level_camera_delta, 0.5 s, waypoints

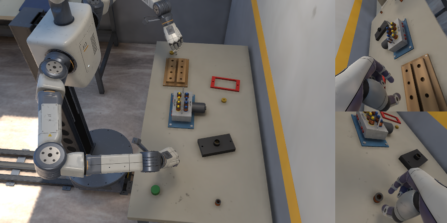R -12 1095 623, -11 99 13, 76 0 65, 15, tips 15 26 125, 15 68 126, 6 44 74, -10 40 66, -21 39 60. L 37 994 1228, 25 97 7, -27 0 96, 14, tips 15 -26 124, 15 -67 126, 6 -43 74, -10 -41 66, -21 -39 59. Base. Camera 1144, 0 77 63, 100 0 0

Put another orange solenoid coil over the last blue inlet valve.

R494525519512500510505t500496500i500503500m500500499r500500500l500500500 L500500500500500500501t500500500i501500500m500500500r500500500l500500500 B500500500
